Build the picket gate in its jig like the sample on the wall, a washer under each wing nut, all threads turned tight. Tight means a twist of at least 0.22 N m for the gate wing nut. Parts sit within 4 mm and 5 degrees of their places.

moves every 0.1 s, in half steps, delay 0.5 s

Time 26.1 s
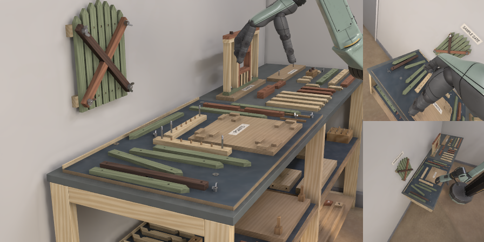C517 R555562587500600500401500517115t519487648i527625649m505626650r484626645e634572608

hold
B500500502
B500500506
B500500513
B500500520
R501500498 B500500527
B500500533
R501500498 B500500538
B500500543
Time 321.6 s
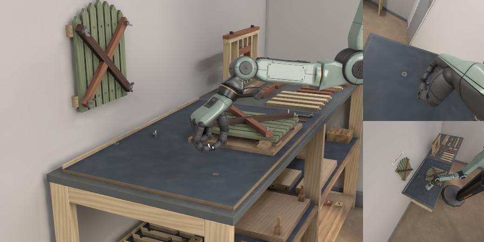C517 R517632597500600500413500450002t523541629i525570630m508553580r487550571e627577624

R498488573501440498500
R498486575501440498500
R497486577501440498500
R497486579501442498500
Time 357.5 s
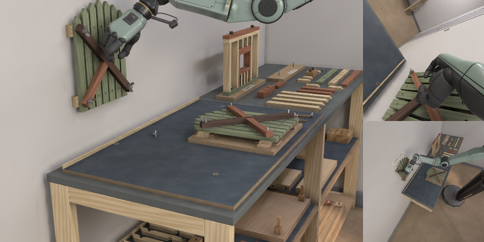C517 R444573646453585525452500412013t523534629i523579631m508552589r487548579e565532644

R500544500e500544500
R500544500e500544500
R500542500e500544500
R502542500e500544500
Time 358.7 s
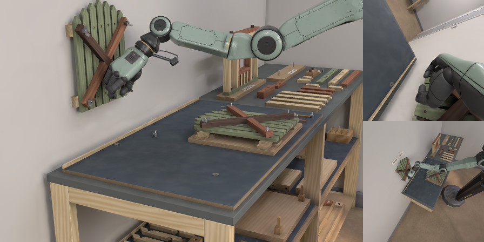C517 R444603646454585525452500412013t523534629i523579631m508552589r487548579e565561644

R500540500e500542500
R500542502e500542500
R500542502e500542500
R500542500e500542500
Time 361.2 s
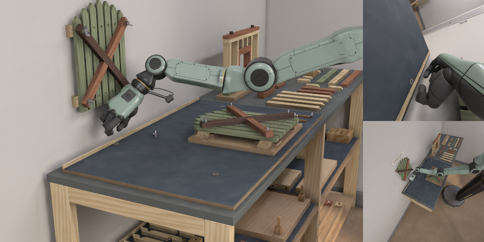C517 R438633649454585525452500412013t523534629i523579631m508552589r487548579e560584646

R503508497
R505516497
R509522496
R509522496
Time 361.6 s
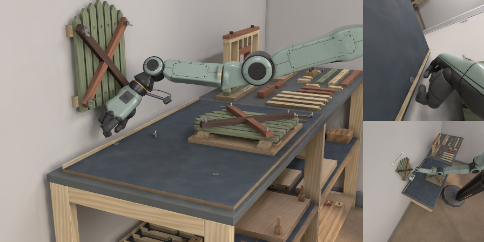C517 R437635649454585525452500412013t523534629i523579631m508552589r487548579e559581646

R507526496
R503524497
R502522500
R500514500
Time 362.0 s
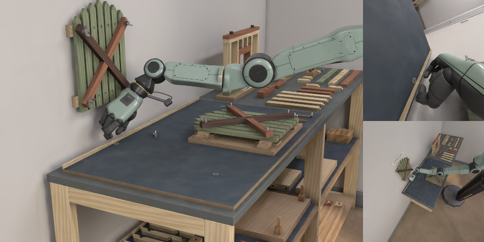C517 R438637649453585525452500412013t523534629i523579631m508552589r487548579e559583646

R500506500
hold
hold
Rt499503500i500497500
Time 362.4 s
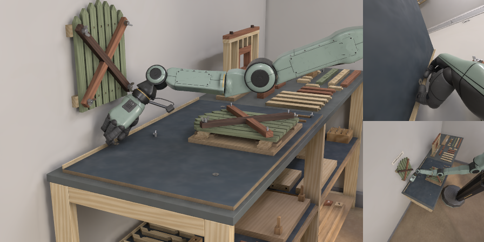C517 R440643648454585525452500412013t523534629i523579631m508552589r487548579e561587645

Rt500505500i501495500
hold
Rt500503500i501495500
Ri501495500
hold
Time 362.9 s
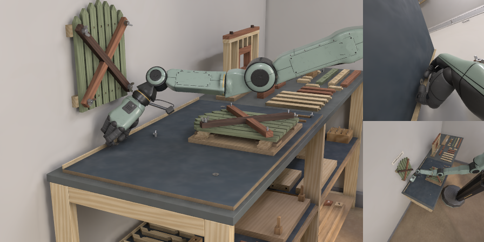C517 R439643648453585525452500412012t523534629i523579630m508552589r487548579e561586645

Rt500501500i501495500
Rt500502500i500495500
Rt500502500i500495500
Rt500503500i501495500
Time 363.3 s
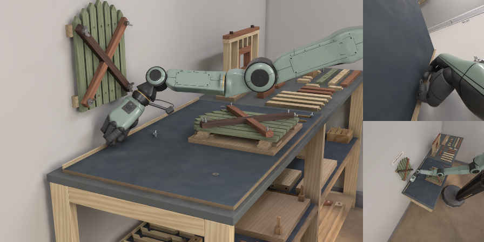C517 R439643648453585525452500412006t522539629i524576631m508552589r487548579e561586645

Rt500504500i501494500
hold
Rt500500499i500498498
Rt500503498i500496497m500500497r500501497
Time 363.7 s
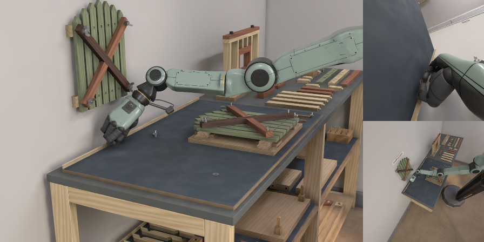C517 R439643648453585525452500412003t522540629i524572631m508552589r487548579e561586645

R501510506i501496497m500500496r500500496
Ri501495498
Rm500500496r500500497
Rm500500496r500500497
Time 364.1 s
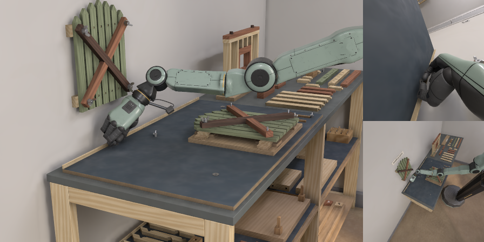C517 R439643647453585525452499412001t522542630i524570632m508552589r487548579e561586645

Rm500500496r500500497
R504508501m500500496r500501497
R510508500
R517508494m500501497r500501498
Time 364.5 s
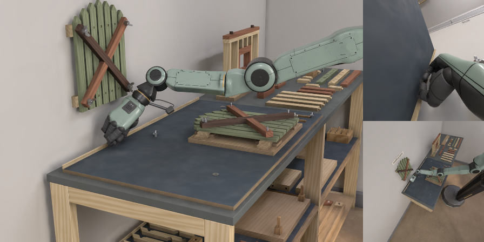C517 R439643648453585525452500412001t522541629i524571631m508552586r487548576e561586645

R522508490t501504498r500501498
R527506485
R531506484
R529506484
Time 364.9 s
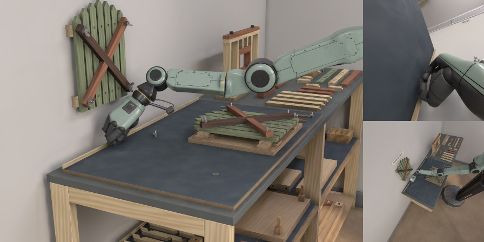C517 R439643648453585525452500412001t522541629i524571631m508552580r487549572e561587645

R526506487
R522506488
R518506489
R513506493
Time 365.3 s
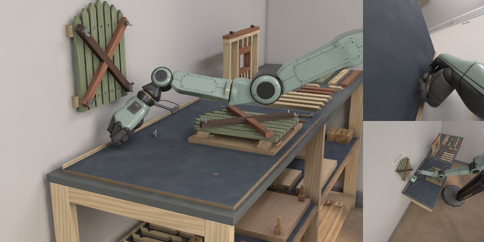C517 R444643646453585525452500412001t522541629i524570631m508553578r487550570e565596644

hold
hold
hold
Rt500502499i500498499
